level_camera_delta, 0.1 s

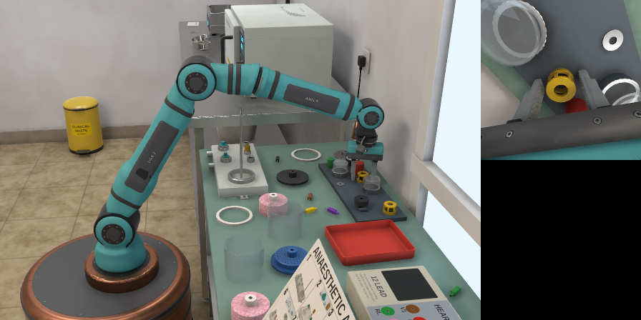R 398 821 1667, 0 100 0, -98 0 17, 52. Base. Camera 849, 0 41 91, 100 1 0

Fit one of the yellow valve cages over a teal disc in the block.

R501499499500500500482
